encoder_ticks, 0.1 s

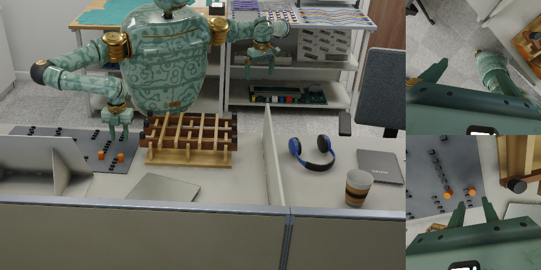R joints 88 77 -83 130 -130 105 -128, 387 -330 117, -1 0 -100, 53 85 -1, 38. L joints 77 81 -45 140 153 -134 108, 333 326 234, 0 0 -100, 0 -100 0, 110. Torso joints 240. Base. Camera 1801 -699 1007, -76 39 -52, 45 89 1
3046,2928,1102,3525,570,3242,587,38,2919,2974,1542,3637,3787,524,3281,110,240,0,0,2048

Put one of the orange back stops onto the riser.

3000,2929,1082,3515,547,3186,606,38,2919,2974,1541,3637,3788,523,3282,110,240,0,0,2048
